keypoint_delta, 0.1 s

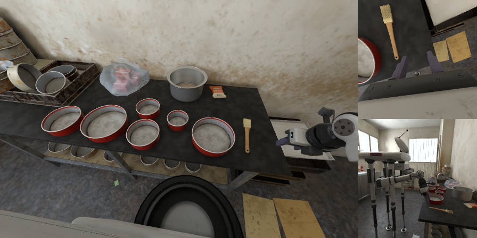R 411 426 230, 11 94 33, 96 -2 -26, 50. Base. Head 8 50. Camera 1327, 0 77 64, 100 0 0

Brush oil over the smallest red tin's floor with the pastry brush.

R454508518510487528508488522 B500500500
